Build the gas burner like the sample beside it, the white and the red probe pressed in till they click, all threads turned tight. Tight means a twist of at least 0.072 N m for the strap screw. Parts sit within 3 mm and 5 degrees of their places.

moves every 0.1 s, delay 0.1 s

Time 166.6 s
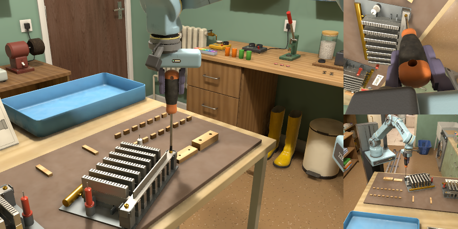C523 R500565429499600503599501511031e580498417

R506499495500446500500
R506500496500446500500
R506500497500448500500
R507500498500446500500
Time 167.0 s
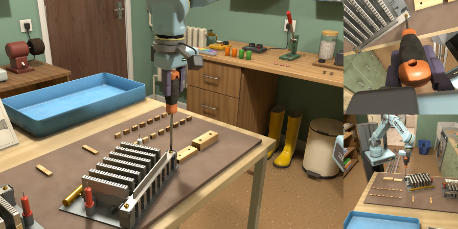C523 R502566427497600501560501580031e582494423

R508500501500446500500
R507500502500447500500
R506500503500448500500
R506500504500447500500
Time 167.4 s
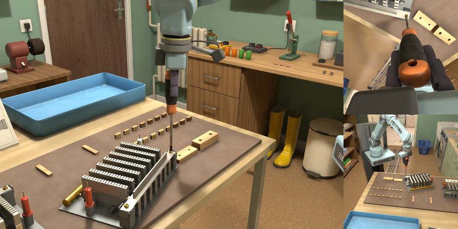C523 R505566427496600499483500599031e585491431

R505499505500448500500
R504499506500447500500
R502500507500448500500
R501500507499449500500
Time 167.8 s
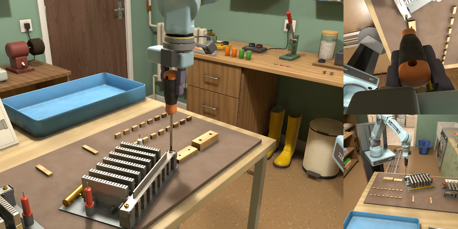C523 R507565429498600498416499555031e585490438

R499500507499448500500
R499501506500451500500e496504511
R499503504500469500500e497503505
R500505500500494500500
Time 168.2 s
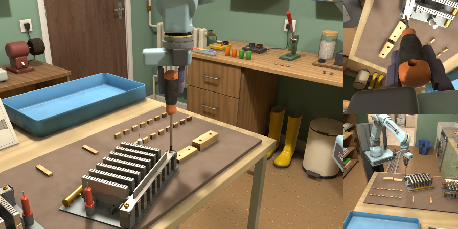C523 R507566432500600497402499481031e584491445

R501505497499519500500
R501506494499539499500
R501505493500549499500
R500505492500552499500
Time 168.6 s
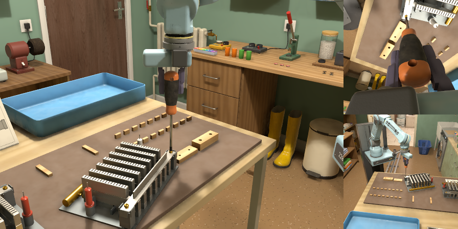C523 R507566431499600497400499502031e584491443

R498505492500553499500
R497505493500553499500
R496505494500554499500
R495505495499554499500
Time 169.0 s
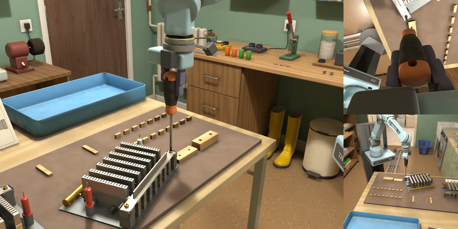C523 R507566428497600498432499573031e585490435

R494505496499554499500
R493505497500554499500
R493505498500554499500
R493505500500555499500
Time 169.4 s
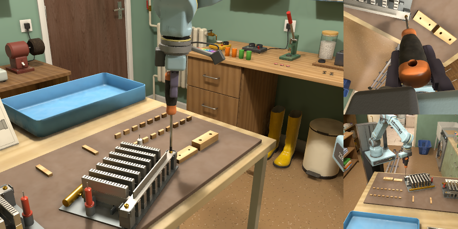C523 R504566427496600500505500600031e584492428

R493505501499554500500
R493505503499555500500
R494505504499555499500
R495505505500554499500
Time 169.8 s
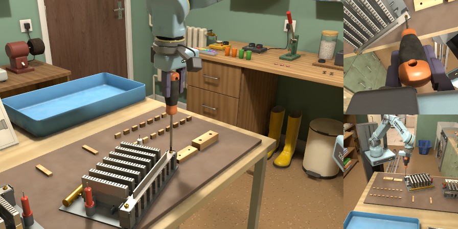C523 R501566427497600502576501565031e582496421

R497505506500554500500
R498504506500554500500
R499504507500554500500
R501504506500555500500
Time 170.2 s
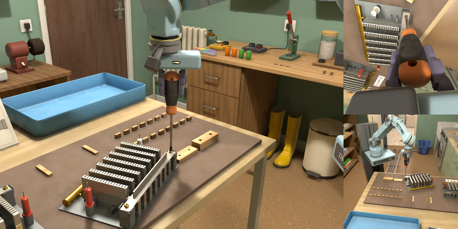C523 R500566430499600503599501489031e579500416

R503504506500555500500
R503504506500554500500
R504504505500554500500e497511483
R506504504500556500500
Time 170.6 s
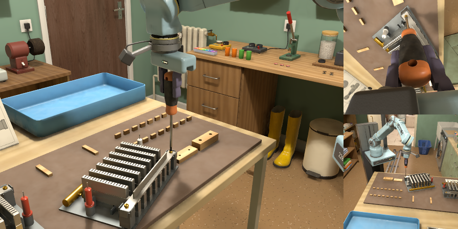C523 R500566433502600502561500421031e578503411

R505504501500541500500
R502504500500518500500
hold
hold
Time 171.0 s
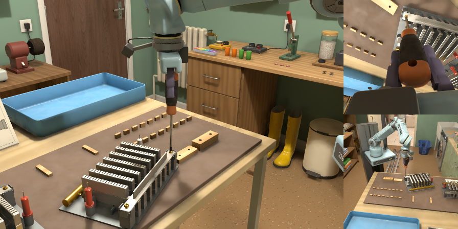C523 R502566434502600500509500400031e577506406

R499500499500498500500
R498497498500492500500
R497497497500474500500
R495498496500456500500
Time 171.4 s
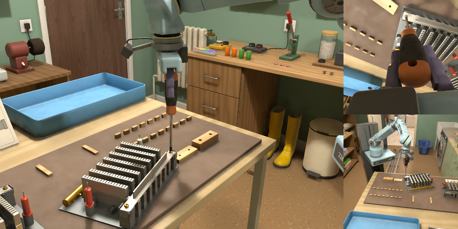C523 R502566434503600501514500401031e577506406

R495499496500448500500
R496499495499448500500
R497499493499447500500
R498500493500447500500
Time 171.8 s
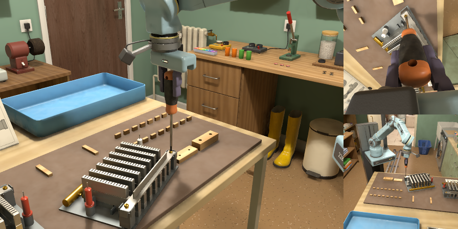C523 R500566432501600502577500436031e578502412

R500500493500448500500
R501500493500448500500
R503500494500447500500
R504500494500447500500
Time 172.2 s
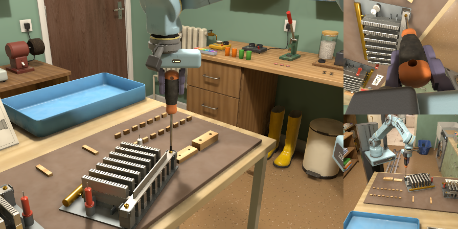C523 R500566429499600503599501512031e580498417

R505499495500447500500
R506500496500448500500
R507500497500448500500
R507499499500447500500
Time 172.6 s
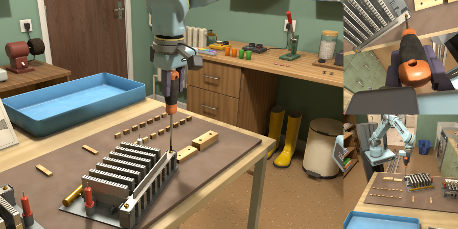C523 R502566427497600501559501580031e582494423

R507500500500446500500
R507500502500447500500
R507500503500447500500
R506500504500446500500
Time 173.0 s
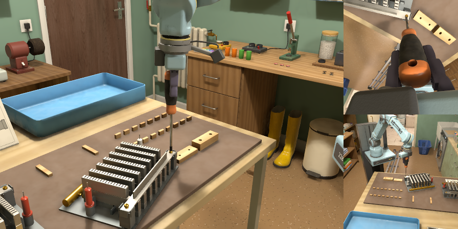C523 R505566427496600499483500599031e585491431

R505500505500448500500
R504500506500448500500
R503500507499448500500e500500514
R501500507499449500500
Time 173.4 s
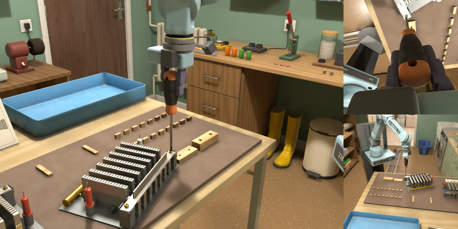C523 R507566429498600498416499555031e585490438

R499500506500448500500
R498501506500451500500
R499503504499469500500
R500505501499493500500
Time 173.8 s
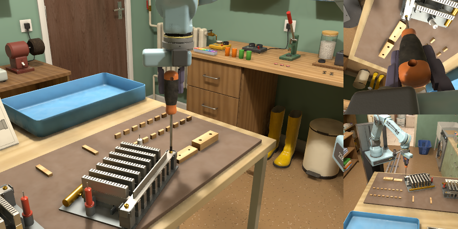C523 R507566432500600498402500482031e584491444

R501505497500519500500
R501505494500540499500
R501505493500549499500
R500505492500552499500
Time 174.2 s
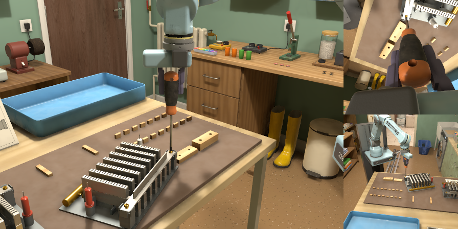C523 R507566431499600497400499502031e584491443

R498505492500552499500
R497505493500555499500
R496505494499555499500
R495505495499554499500
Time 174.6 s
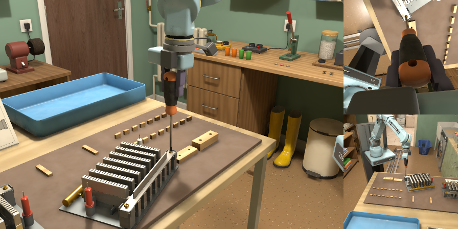C523 R507566428497600498432499573031e585490435

R494505495500554499500
R493505496500554499500
R493505498499554499500
R493505500499555500500
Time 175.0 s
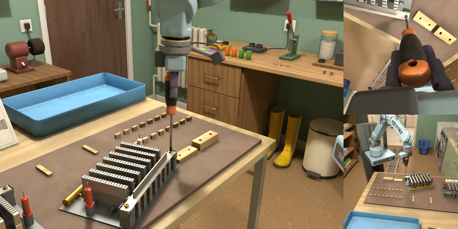C523 R504566426496600501505500600031e584492428

R493505501499554499500
R493505503499556499500
R494505504499555500500
R496505505500555500500
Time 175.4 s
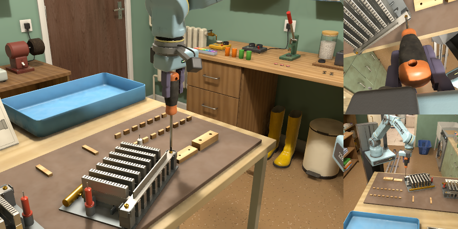C523 R501566427497600502576501565031e581496421

R496505505500554500500
R498504506499554500500
R499504507499555500500
R501504507500555500500
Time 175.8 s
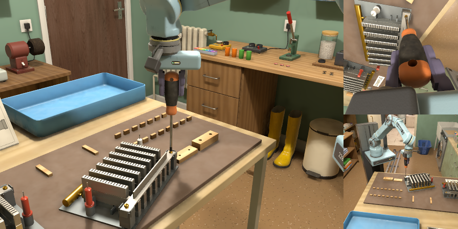C523 R500566430499600503599501490031e579500416

R502504506500554500500
R503504505500555500500e496511483
R504504504500555500500
R505504503500555500500
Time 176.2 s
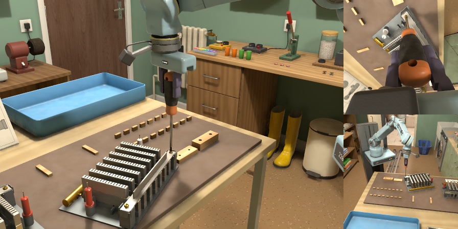C523 R501567433502600501561500420031e577504411

R505504502500540500500
R502504500500519500500
hold
hold
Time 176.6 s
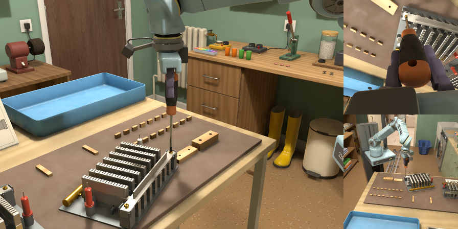C523 R502567434502600500509500400031e577506406

R499500499500498500500
R498497499500492500500
R497497498500474500500
R495497496499456501500
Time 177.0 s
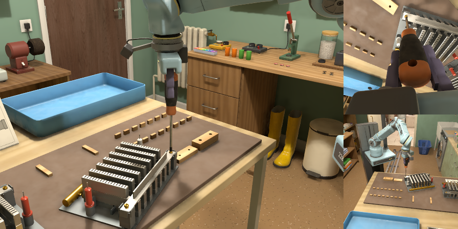C523 R502566434503600501514500401031e577506406

R495499495499449501500
R496500494500447500500
R497500493500447500500
R498499493500447500500
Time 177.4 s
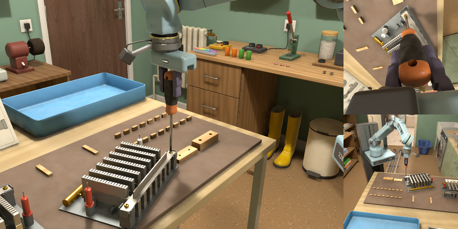C523 R500566432501600502577501436031e578502412

R500499493500447500500
R501500493500446500500
R503500494500447500500
R504500494500447500500
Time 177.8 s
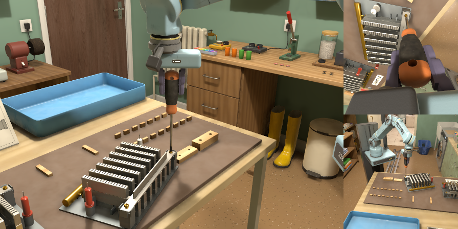C523 R500566429499600503599501512031e580498417

R505500495500448500500
R506500496500447500500
R507500497500447500500
R507500498500447500500
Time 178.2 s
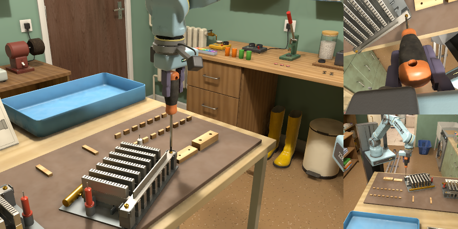C523 R502566427497600501560501580031e582494423

R507500500500447500500
R507500502500448500500
R507499503500447500500
R506500504500448500500
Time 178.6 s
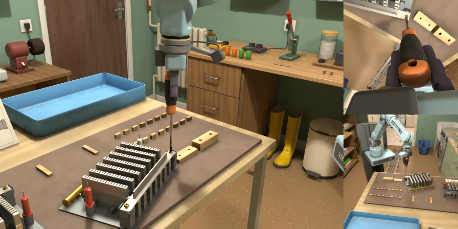C523 R505566427496600499482500598031e585491430

R505500506500446500500
R504500507500447500500
R502500507499448500500e499501514
R501500506499449500500
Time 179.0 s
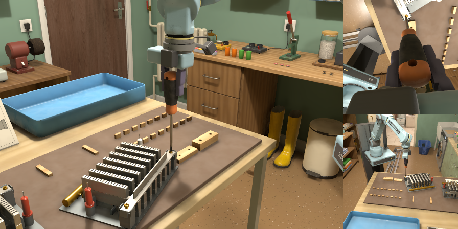C523 R507566429498600498417499555031e585490438

R499500506500449500500
R499501506500451500500
R499503504499469500500
R500505501499493500500
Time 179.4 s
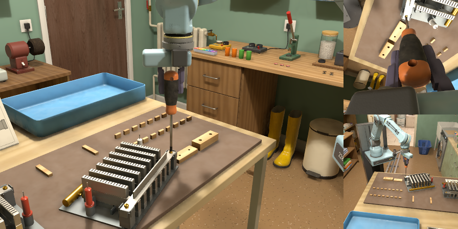C523 R507566432500600498402499482031e584491444

R501505497500519500500
R501505494500540499500
R501505493500550499500
R500505492500554499500
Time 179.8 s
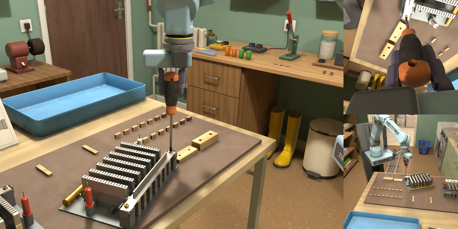C523 R507566431499600497400499502031e584491443

R498505492500554499500
R497505493500552499500
R496505494499553499500
R494505495499555499500
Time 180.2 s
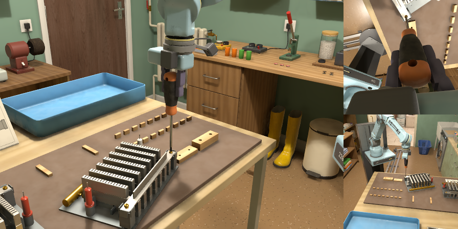C523 R507566428497600498431499573031e585490435

R493505495500555499500
R493505497500556499500
R493505498499556500500
R493505500499558500500
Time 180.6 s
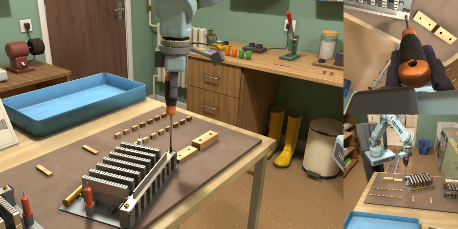C523 R504566426496600501506500600031e584492427

R492505502499559499500
R493505503499559499500
R494505504499556500500
R497505502500537500500
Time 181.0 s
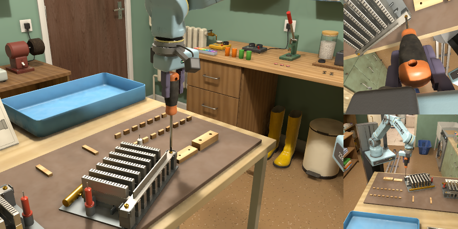C523 R501566427497600502578501562031e581496421

hold
R500504500499505500500
hold
hold
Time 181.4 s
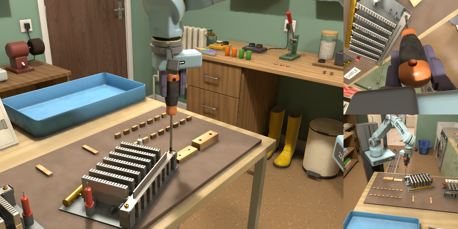C523 R500567428498600503593501537031e580497418

R500503499499501500500
R500501499499499500500
R500497499499498500500
R500491499
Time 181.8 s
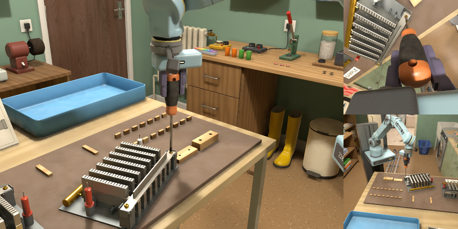C523 R500566428498600503593501538031e580497419

R500484499
R499482500500499500500
R498485497501492500500
R498488493500484500500
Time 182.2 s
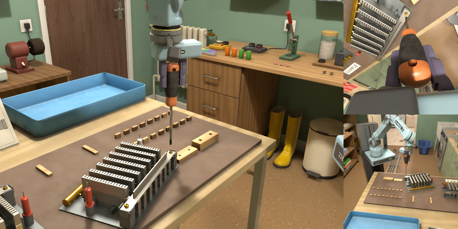C523 R500560428498600502591501541031e581496419

R496492488500474499500
R494497484500464499500
R494501481500459499500
R494500480500457499500
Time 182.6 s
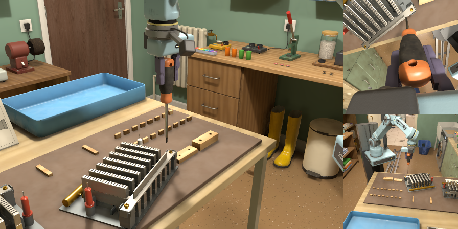C523 R498558422498600502564500576031e580497421

R494500481500457499500
R493502480500457499500
R494501481499457500500
R494500481499456500500
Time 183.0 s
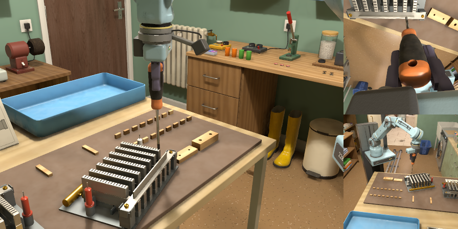C523 R496558413499600501505499600031e577500421

R494500480500456500500
R493501480500457500500
R493501481500456500500
R493501482499457500500
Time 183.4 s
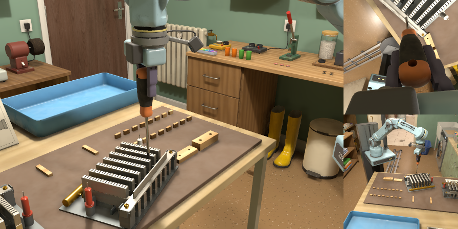C523 R493558404499600500441499581031e574504421

R494501480499457500500
R494500480499457500500
R494500480500457500500
R494501481500457501500
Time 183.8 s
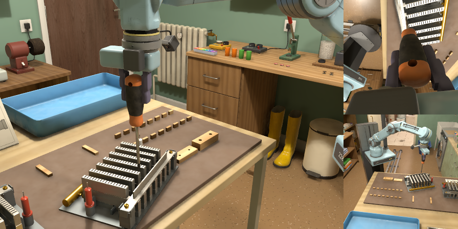C523 R490558396499600499404500528031e569511419

R494501481499457501500
R494501482499459500500
R495501481499458500500
R497502482499459501500
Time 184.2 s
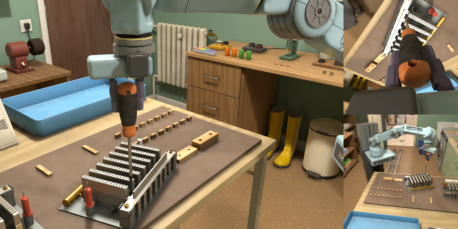C523 R488559388499600498407499464031e565520415

R499503487499467501500
R499506490500476501500
R498511494500487500500
R497513498500495500500
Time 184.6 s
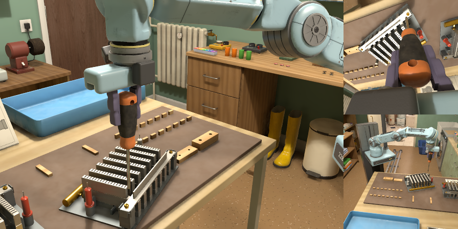C523 R487561382499600498431498427031e563528410

R497508500
hold
hold
R500500500
hold
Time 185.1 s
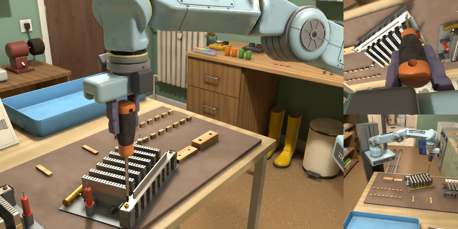C523 R486564382499600498433498426031e562530409

R500501500
R499501500499500500500
R498501500
R498502500
R499505500500499500500
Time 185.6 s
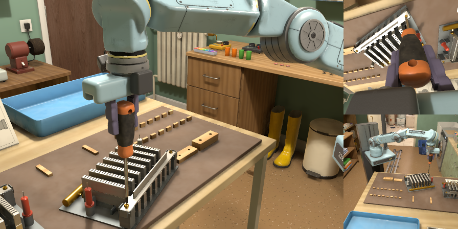C523 R486564382499600497433497426031e561531409

R500507500500501500500
R502505498499517500500e504488499
R502505496499535499500e506488494
R502505494500544498500e507493492
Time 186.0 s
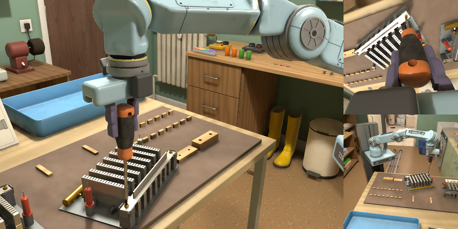C523 R486565382499600496426496433031e562528410

R502505493500546499500e504493493
R502505493500546499500e505493494
R501505493500547499500e506496493
R500505493499548500500e503496493
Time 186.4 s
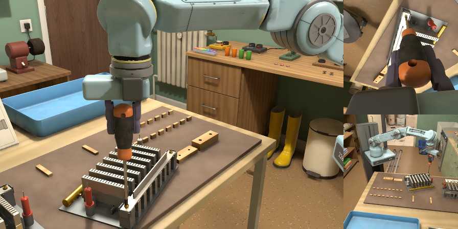C523 R487565379497600496400497495031e565524407

R499505494499548500500e504498493
R498505494499548500500e503500492
R498505494499548500500e503501492
R497505495499548501500
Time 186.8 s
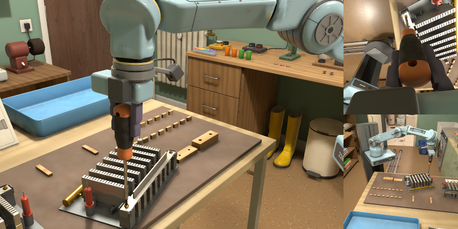C523 R487565377495600496422498563031e567523404

R496505496498550501500
R496505498497550501500
R495505499497551501500
R494505500497551500500
